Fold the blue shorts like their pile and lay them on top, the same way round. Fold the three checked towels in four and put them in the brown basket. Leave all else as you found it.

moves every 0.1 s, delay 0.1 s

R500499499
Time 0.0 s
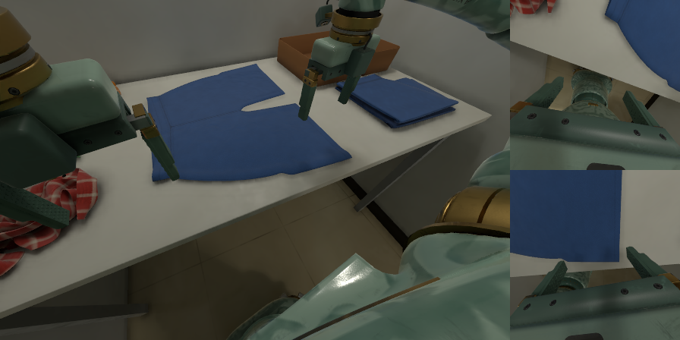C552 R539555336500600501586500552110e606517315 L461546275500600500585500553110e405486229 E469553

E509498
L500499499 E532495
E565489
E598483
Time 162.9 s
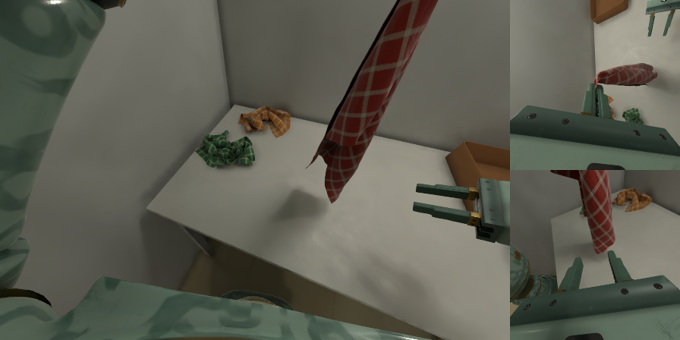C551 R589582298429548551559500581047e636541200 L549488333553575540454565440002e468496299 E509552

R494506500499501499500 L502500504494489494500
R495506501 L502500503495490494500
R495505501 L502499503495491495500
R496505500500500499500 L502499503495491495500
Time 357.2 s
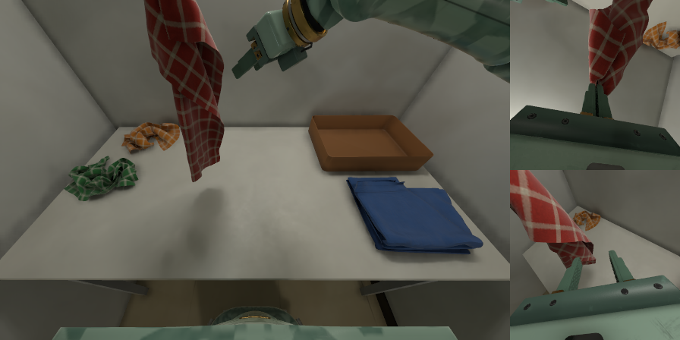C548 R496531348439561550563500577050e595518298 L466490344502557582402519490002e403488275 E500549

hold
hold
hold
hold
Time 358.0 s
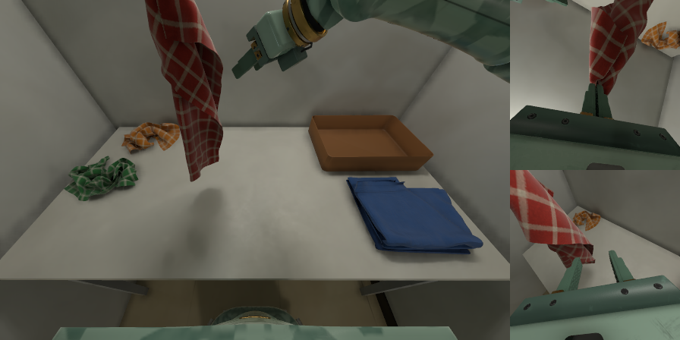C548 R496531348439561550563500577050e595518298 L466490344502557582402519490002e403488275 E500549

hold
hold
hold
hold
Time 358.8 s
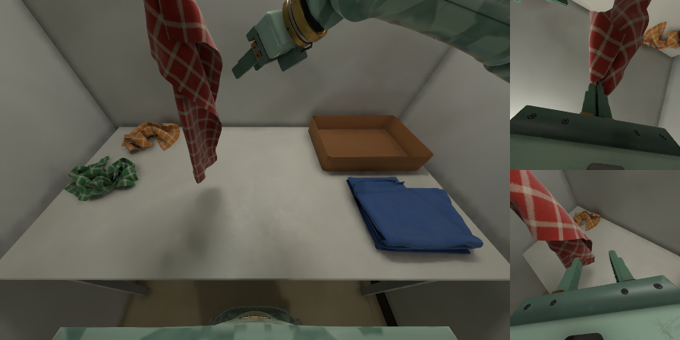C548 R496531348439561550563500577050e595518298 L466490344502557582402519490002e403488275 E500549

R504500495501501501500 L501503500497495494500
R506500494 L502503500496494493500
R505500494 L502503500496493493500
R505500494500501500500 L502503500496493493500
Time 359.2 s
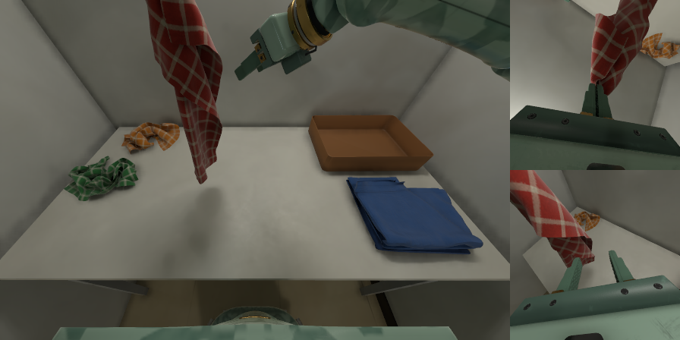C548 R497531347439560551564500577050e597518298 L466491345502560580405527482002e404488275 E500549

R505500494501502501500 L502504501495493492500
R506500494 L502504501495492491500
R506501493501501501497 L503504500495492491500
R506501493 L503504500495492491500
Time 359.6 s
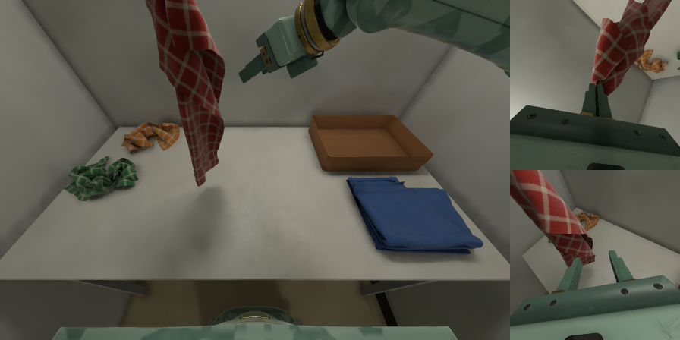C548 R500532344439559553566500575050e600518296 L467493345501565576412536469002e407486276 E500549

R506501493501502500500 L503505501494491490500
R506500493501502501500 L503505501494490490500
R507501492501502501500 L504506500494490489500
R507501492501502501500 L504506500493490489500
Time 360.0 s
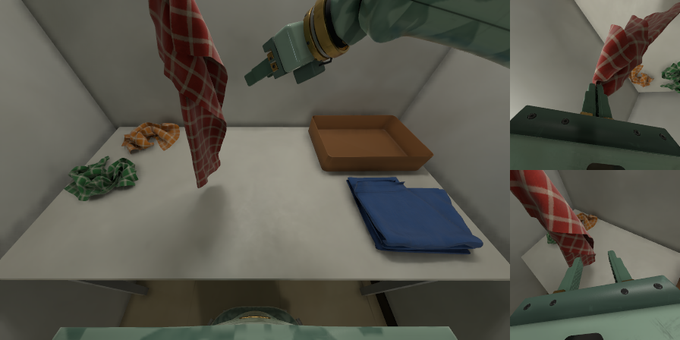C548 R502532342440558555568500574047e603518294 L468495346501571570423545455002e410485276 E500549

R507501492501502501497 L504505500493489488500
R506502492 L504505501493488488500
R506502493501501501500 L505506501493488489500
R506501493501500501500 L505506500494487490500
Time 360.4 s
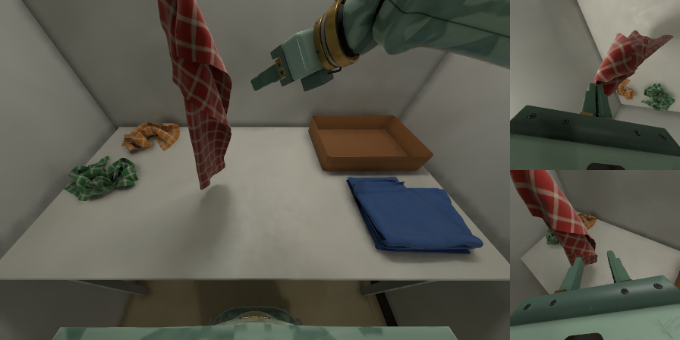C548 R505533338440556557569500572044e606519292 L470498347503578563441552438002e412484276 E500549

R506502492501498501500 L504506500494485491500
R506502492 L504506500494484492500
R506502492501498501497 L504505500495484493500
R505502493501497501497 L504505500495484493500
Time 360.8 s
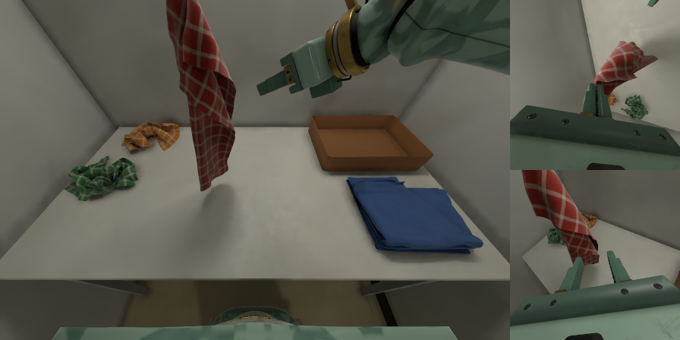C548 R508534335439554557568500573044e610521290 L472501347501583556464552423002e417482277 E500549

R505503493 L504506500494485493500
R505503493500498501500 L504506500494486493500
R504502494500498501500 L504505500495486493500
R503502494501498501500 L504504500496486493500
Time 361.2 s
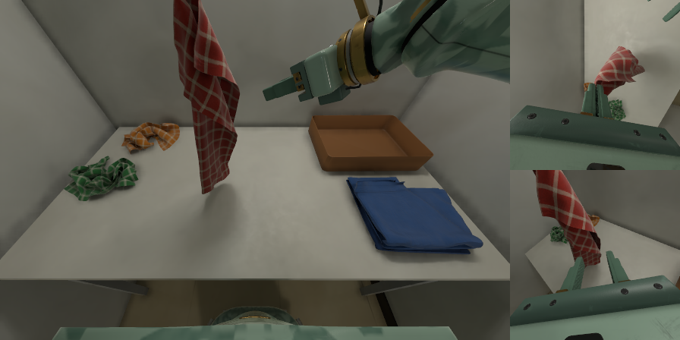C548 R510535333436553555566500576041e613523287 L474503347498587549487548413002e422480277 E500549

R503502494501498501500 L504504500496487494500e508502505
R503502494 L503504500496488494500
R503502495500498500500 L504505500496489494500
R503502496501498501500 L503504500496490495500e507503505
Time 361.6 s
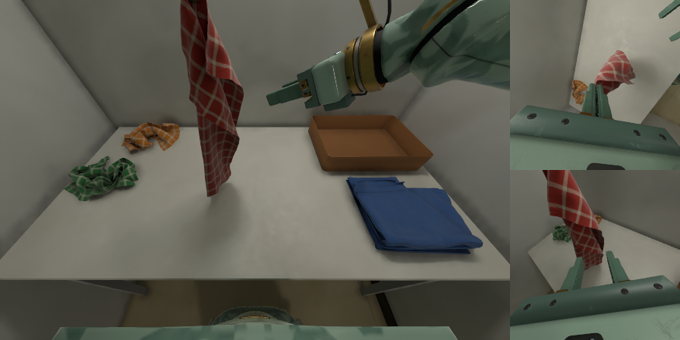C548 R511537331434552554564500577041e616525285 L475505348498590543509543410002e425480279 E500549

R503502496 L504503499496490495500e506505507
R503502496500499500500 L504503500496490495500e506504506
R502501496500498500500 L503503500497491496500
R501502496501498501500 L503503499497491496500
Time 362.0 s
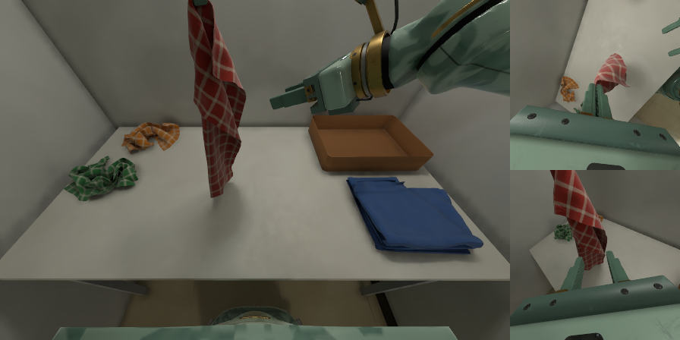C548 R513537329432551553562500579041e618526284 L477507348499593538525537410002e428482281 E500549

R502502497 L503502499497492496500e503505506
L502501500498495497500
R500500499 L500501500
hold
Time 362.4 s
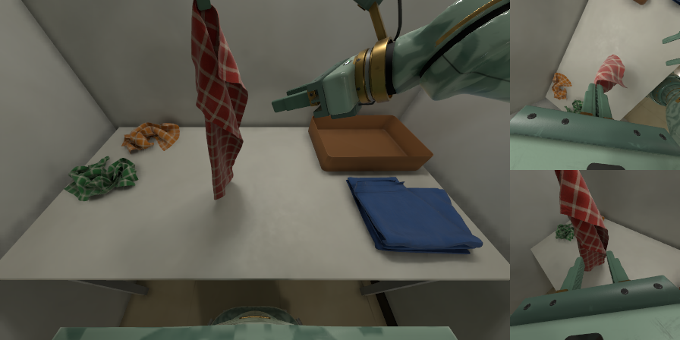C548 R513538328431550553561500579041e619527282 L478508348500594534535532412002e429483283 E500549

hold
hold
hold
L500499500
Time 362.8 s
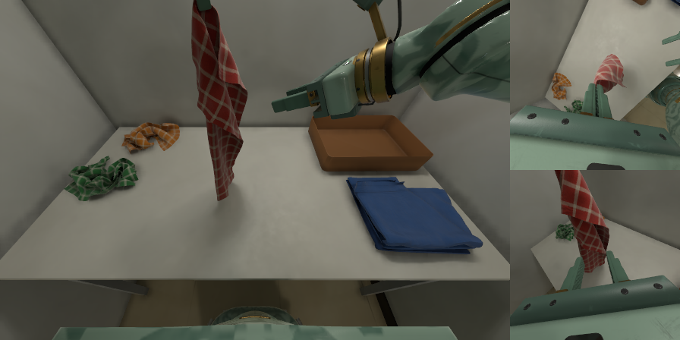C548 R513538328431550553561500579041e619527283 L478508348500594534535532412002e429483283 E500549

R500500500 L501499500
hold
hold
hold
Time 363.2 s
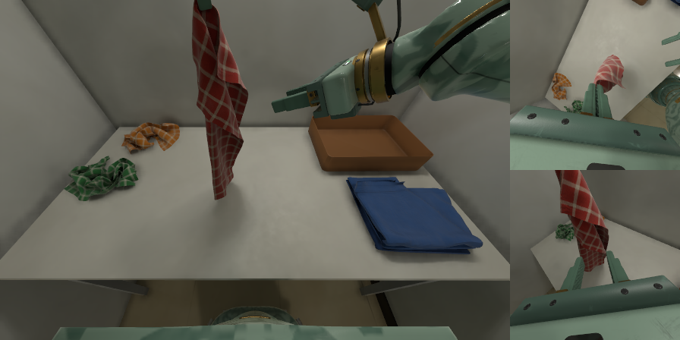C548 R513538329431550553561500579041e619528283 L478508348500594534535532412002e430483283 E500549

R500499499
hold
hold
hold
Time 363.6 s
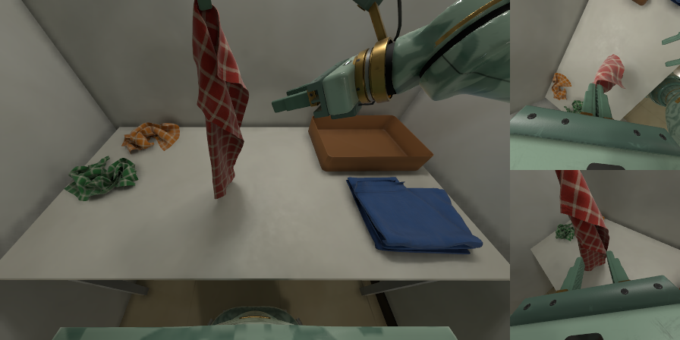C548 R513538328431550553561500579041e619528283 L478508348500594534535532412002e430483283 E500549

hold
hold
hold
hold
hold
